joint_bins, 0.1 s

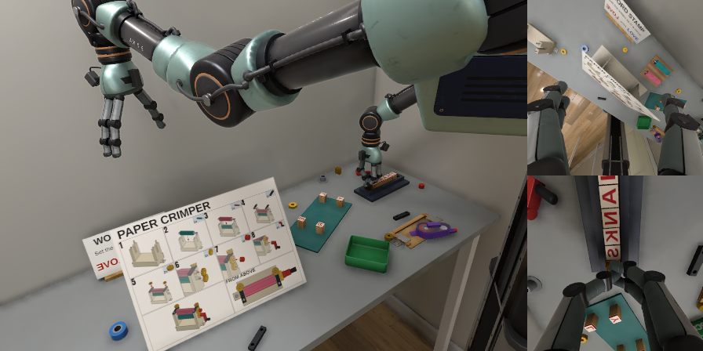R joints -33 50 85 53 -54 -149, 226 -531 857, 0 0 -100, -81 59 0, 0, tips 0 0 142, 12 0 144, -12 1 144. L joints 62 -21 51 -11 -115 104, 638 40 1239, 0 0 -100, 0 -100 0, 126, tips 0 75 145, 12 -74 147, -12 -74 147. Torso joints 932. Base. Camera 132 526 1472, 37 -79 -48, -92 -38 -9

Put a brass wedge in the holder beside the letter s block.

129 127 127 127 128 127 0 128 128 128 128 128 128 128 128 128 128 128 128 128 128 128 255 128 128 128 128 128 128 128 128 128 128 128 128 128
